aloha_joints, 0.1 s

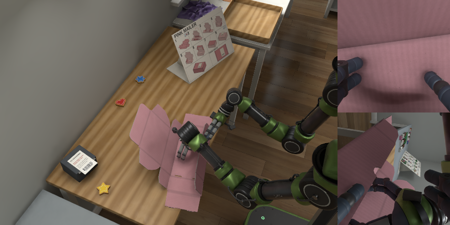R joints 6 6 110 36 -100 -82, 530 -70 885, 17 95 -24, -19 27 94, 78, tips 0 -48 145, 12 48 147, -12 48 147. L joints -20 27 83 34 -88 113, 619 -29 800, 14 2 -99, 0 -100 -2, 81, tips 0 49 145, 12 -48 147, -12 -50 147. Torso joints 516. Base. Camera 291 892 2156, 27 -61 -75, -91 -41 0
[-0.348, 0.470, 1.453, 0.585, -1.536, 1.965, 0.64, 0.000, 0.049, 0.145, 0.012, -0.048, 0.147, -0.012, -0.050, 0.147, 0.108, 0.101, 1.927, 0.629, -1.748, -1.427, 0.62, 0.000, -0.048, 0.145, 0.012, 0.048, 0.147, -0.012, 0.048, 0.147, 0.516, 0.000, 0.000, 0.000]

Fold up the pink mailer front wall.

[-0.337, 0.451, 1.447, 0.613, -1.511, 1.947, 0.61, 0.000, 0.048, 0.145, 0.012, -0.048, 0.147, -0.012, -0.044, 0.149, 0.194, 0.043, 1.937, 0.791, -1.802, -1.448, 0.66, 0.000, -0.052, 0.145, 0.012, 0.048, 0.147, -0.012, 0.048, 0.147, 0.515, 0.000, 0.000, 0.000]
